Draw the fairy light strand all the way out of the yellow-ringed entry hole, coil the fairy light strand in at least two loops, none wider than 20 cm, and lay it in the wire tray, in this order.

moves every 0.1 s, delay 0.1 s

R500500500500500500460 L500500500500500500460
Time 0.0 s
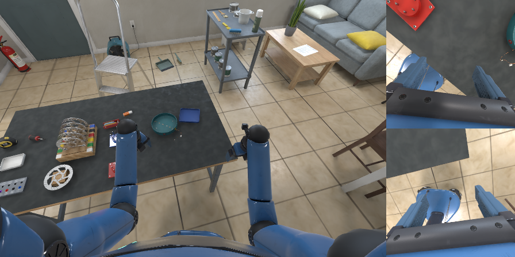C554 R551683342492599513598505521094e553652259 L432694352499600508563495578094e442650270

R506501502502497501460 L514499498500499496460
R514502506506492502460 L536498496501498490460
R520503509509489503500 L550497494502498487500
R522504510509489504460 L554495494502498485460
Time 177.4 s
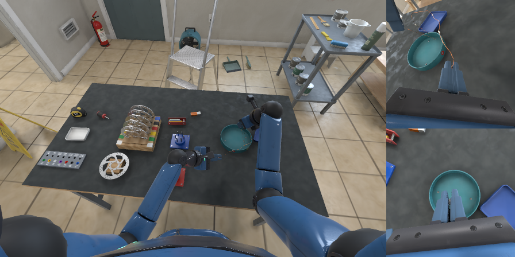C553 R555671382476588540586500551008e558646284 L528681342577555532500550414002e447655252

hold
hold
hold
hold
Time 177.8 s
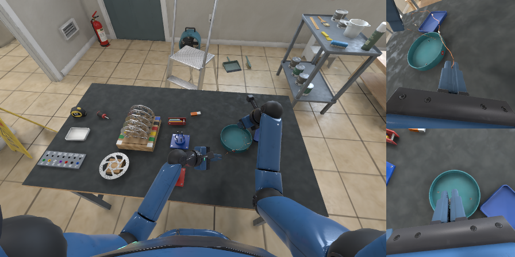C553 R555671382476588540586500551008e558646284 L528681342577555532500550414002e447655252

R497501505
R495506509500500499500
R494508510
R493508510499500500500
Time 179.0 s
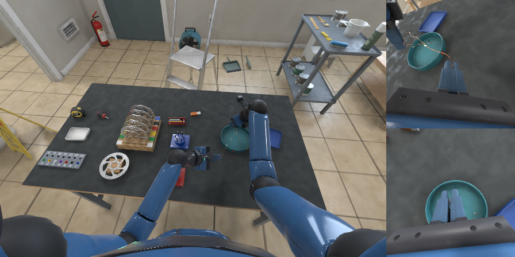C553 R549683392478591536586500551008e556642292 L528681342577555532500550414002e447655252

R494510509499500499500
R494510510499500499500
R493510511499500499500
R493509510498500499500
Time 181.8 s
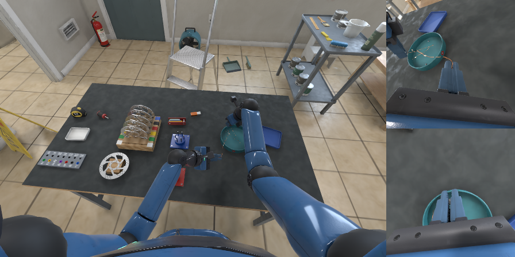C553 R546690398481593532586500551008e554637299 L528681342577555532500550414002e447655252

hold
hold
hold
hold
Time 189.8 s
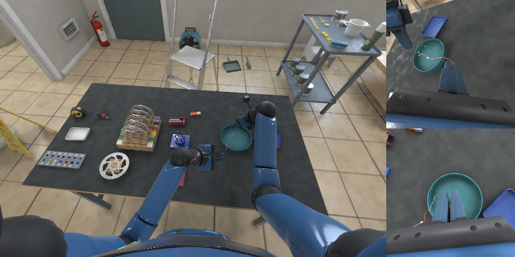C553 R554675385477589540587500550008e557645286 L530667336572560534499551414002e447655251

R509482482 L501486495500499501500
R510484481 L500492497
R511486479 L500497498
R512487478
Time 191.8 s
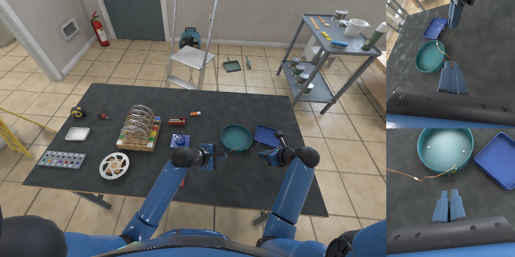C553 R577682345472582549586500551008e556655251 L530663334571561535499550414002e447655251

R506522488504500503500
R505523490503500502500
R504523491503500502500
R504522492503500502500
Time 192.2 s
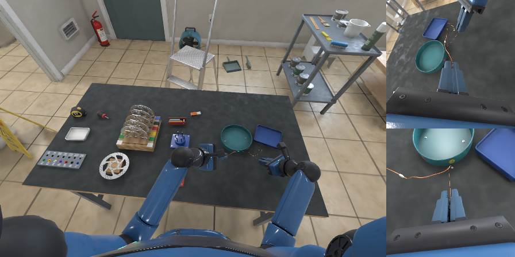C553 R579691342469578554586500551008e553656245 L530663334571561535499550414002e447655251

R503521493503500502500
R501517497
R499513501500499500500
R497508505
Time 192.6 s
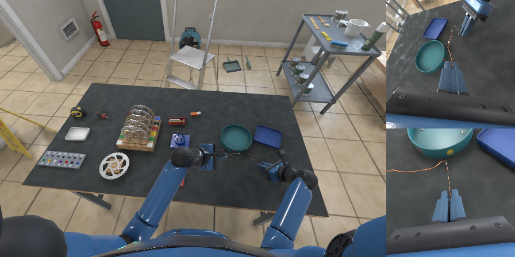C553 R580700340466575557586500551008e552656243 L530663334571561535499551414002e448655251

R495503508498498500500
R495501509498498499500
R496501508
R497501504499499500500
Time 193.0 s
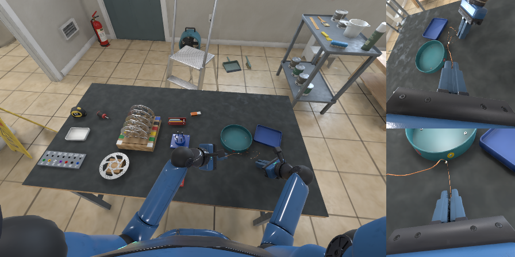C553 R579701344466576556585500553008e553655246 L530663334571561535499551414002e447655251

hold
hold
hold
hold
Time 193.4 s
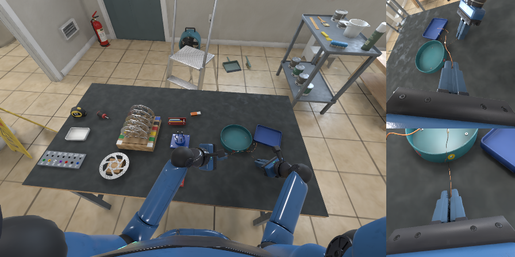C553 R578701345465576555584500554008e554655247 L530662334571561535499551414002e447655252

hold
hold
hold
hold
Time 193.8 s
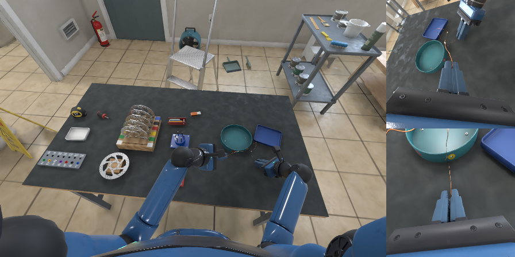C553 R578701345465576555584500554008e554655247 L530662334571561535499551414002e447655252

hold
hold
hold
hold
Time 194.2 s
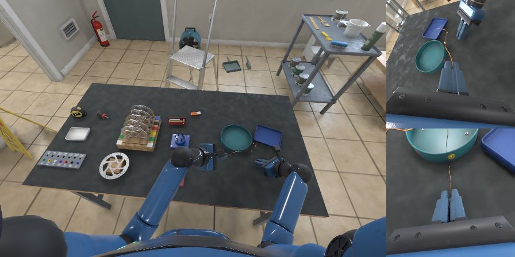C553 R578701345465576555584500554008e554655247 L530662334571561535499551414002e447655252

hold
hold
hold
hold
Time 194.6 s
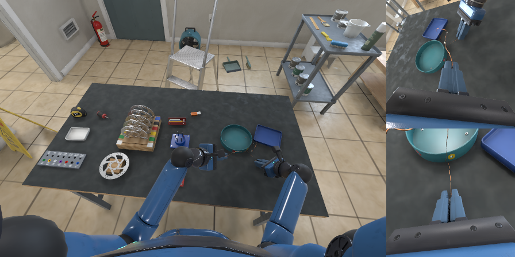C553 R578701345465576555584500554008e554655247 L530662334571561535499551414002e447655252

hold
hold
hold
hold
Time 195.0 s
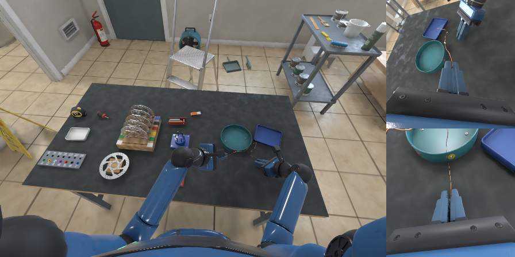C553 R578701345465576555584500554008e554655247 L530662334571561535499551414002e447655252

hold
hold
hold
hold
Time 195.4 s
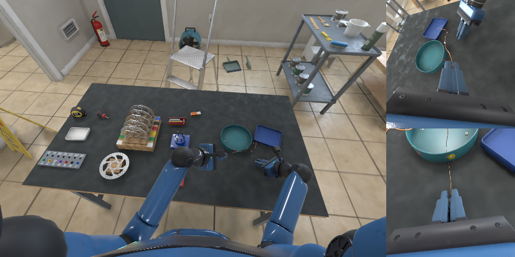C553 R578701345465576555584500554008e554655247 L530662334571561535499551414002e447655252

hold
hold
hold
hold
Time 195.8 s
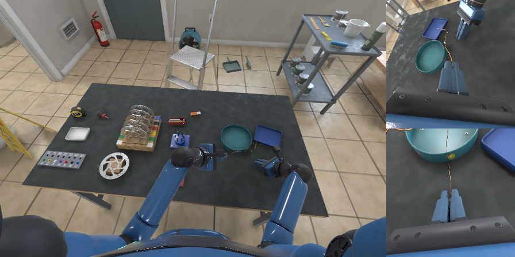C553 R578701345465576555584500554008e554655247 L530662334571561535499551414002e447655252

hold
hold
hold
hold
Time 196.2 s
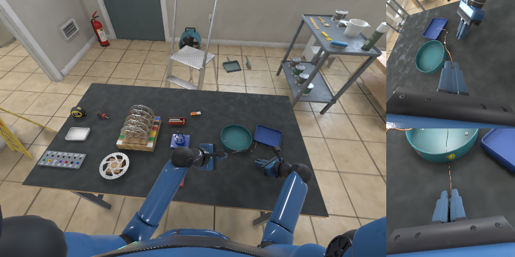C553 R578701345465576555584500554008e554655247 L530662334571561535499551414002e447655252

hold
hold
hold
hold
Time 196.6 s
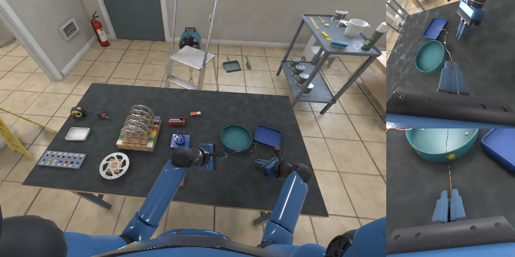C553 R578701345465576555584500554008e554655247 L530662334571561535499551414002e447655252

hold
hold
hold
hold
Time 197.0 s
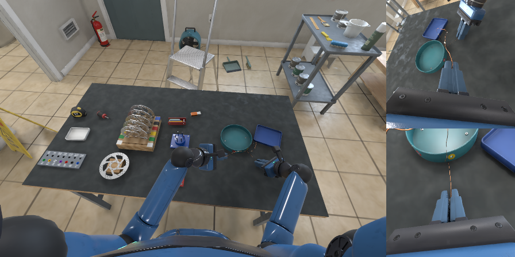C553 R578701345465576555584500554008e554655247 L530662334571561535499551414002e447655252

hold
hold
hold
hold
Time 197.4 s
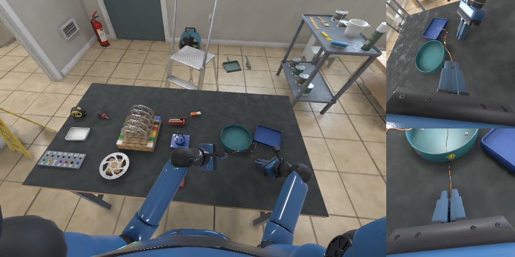C553 R578701345465576555584500554008e554655247 L530662334571561535499551414002e447655252

hold
hold
hold
hold
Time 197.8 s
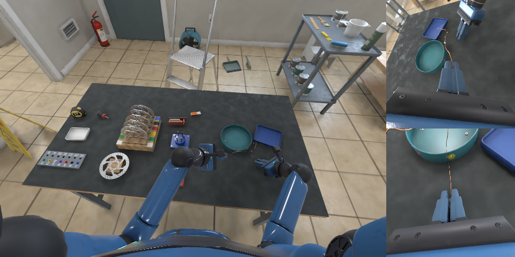C553 R578701345465576555584500554008e554655247 L530662334571561535499551414002e447655252

hold
hold
hold
hold
